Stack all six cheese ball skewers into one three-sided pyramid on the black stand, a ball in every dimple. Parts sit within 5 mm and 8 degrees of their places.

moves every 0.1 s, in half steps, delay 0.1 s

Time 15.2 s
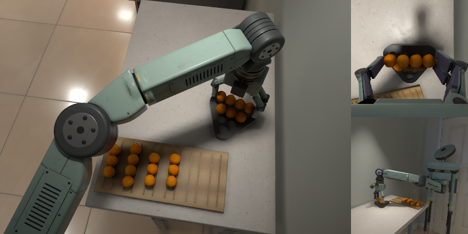C565 R539670343500600500590500456106e460622302

R500520500500500500514
hold
hold
hold
hold
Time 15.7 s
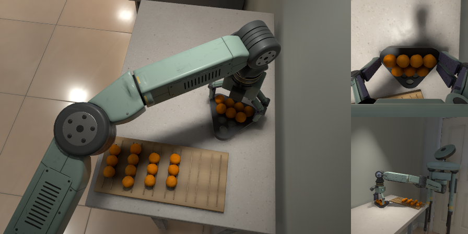C565 R539672343500600500590500456120e459623303

hold
hold
hold
R500490498500498500500
R497478496500496500460
R480464479500492498460
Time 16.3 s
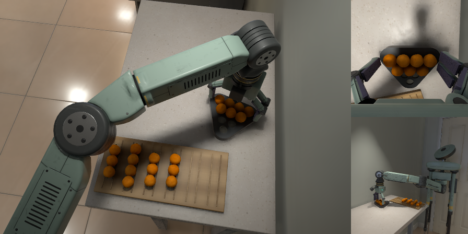C565 R539671343500600500590500457120e459621302

R462458463500488498460
R442458445500486500460
R428466429500486502460
R423474422498484502460e400480512
R419478420498484500460e404494513
